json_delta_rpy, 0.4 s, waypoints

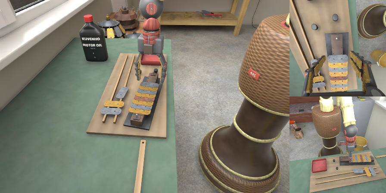R 648 -92 74, 3 5 -100, -87 49 0, 89. Camera 824 507 504, -18 -74 -65, -97 26 -2

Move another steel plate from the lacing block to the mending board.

{"arm": {"position": {"x": 1.5, "y": 0.7, "z": -15.9}}}
